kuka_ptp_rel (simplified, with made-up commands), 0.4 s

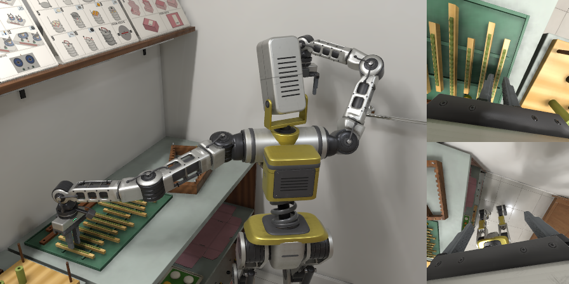R joints 153 29 -121 88 -38 99 -131, 376 -148 433, 0 0 -100, 0 -100 0, 110. L joints 108 128 -99 45 78 -86 -19, -84 758 58, 0 0 -100, -89 46 0, 20. Torso joints 390. Base. Camera -1227 342 960, 90 -6 -42, -7 -100 -1

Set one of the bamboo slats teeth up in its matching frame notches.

L: PTP_REL {A1 3.32, A2 -0.83, A3 -3.42, A4 -2.76, A5 -0.57, A6 2.13, A7 -1.16}
